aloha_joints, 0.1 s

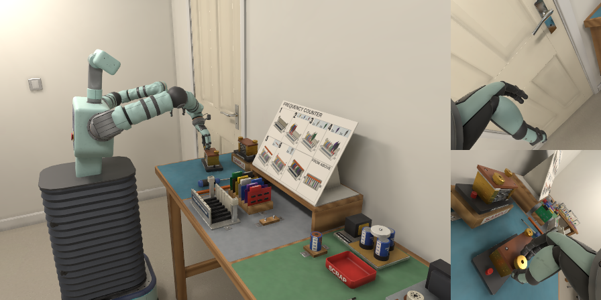R joints 116 32 -108 80 -122 120 -69, 543 -124 95, 0 0 -100, 3 -100 0, 30, tips 13 18 105, 18 60 106, 3 60 105. L joints 47 81 -23 97 95 -81 49, 562 416 147, 0 0 -100, -100 0 0, 66, tips 13 0 104, 18 -78 105, 3 -79 106. Torso joints 213. Base. Camera -41 -1680 658, 38 86 -33, 91 -41 -2
[0.822, 1.421, -0.407, 1.690, 1.662, -1.418, 0.853, 0.82, 0.013, 0.000, 0.104, 0.018, -0.078, 0.105, 0.003, -0.079, 0.106, 2.016, 0.562, -1.892, 1.388, -2.138, 2.099, -1.211, 0.37, 0.013, 0.018, 0.105, 0.018, 0.060, 0.106, 0.003, 0.060, 0.105, 0.213, 0.000, 0.000, 0.000]

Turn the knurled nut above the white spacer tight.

[0.822, 1.420, -0.408, 1.689, 1.660, -1.418, 0.854, 0.82, 0.013, 0.000, 0.104, 0.018, -0.078, 0.105, 0.003, -0.078, 0.106, 2.030, 0.680, -1.876, 1.644, -2.273, 1.879, -1.351, 0.37, 0.013, 0.017, 0.105, 0.018, 0.060, 0.106, 0.003, 0.060, 0.105, 0.213, 0.000, 0.000, 0.000]
